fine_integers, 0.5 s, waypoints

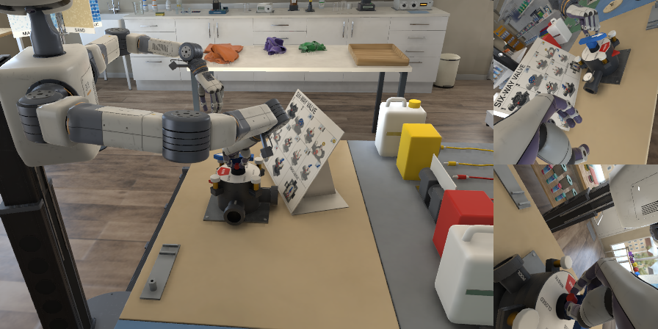R 518 -82 980, 9 43 -90, -98 19 -1, 4, tips 16 34 124, 16 60 126, 7 45 63, -10 43 57, -21 41 52. L 482 290 1024, 0 0 -100, -57 82 0, 35, tips 15 -22 124, 23 -71 125, 7 -72 125, -10 -40 66, -21 -40 59. Base. Camera 358 -1137 1552, 16 87 -47, 98 -19 -2
51829,-8176,97959,-17536,21322,3959,371,1576,3362,12408,1592,5971,12556,663,4496,6323,-1001,4292,5688,-2148,4142,5162,48241,29040,102422,9418,-29965,-23,3464,1520,-2184,12391,2346,-7120,12536,660,-7175,12503,-980,-4033,6608,-2099,-3956,5930,0,0,0

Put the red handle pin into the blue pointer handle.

51864,-7935,97940,-17532,21318,3960,0,1562,3959,12260,1697,5209,12336,660,4501,6343,-1008,4291,5668,-2107,4143,5186,48211,29079,102369,9416,-29963,-22,3466,1505,-2180,12388,2351,-7178,12590,663,-7180,12499,-983,-4038,6623,-2071,-3958,5930,4,3,-1
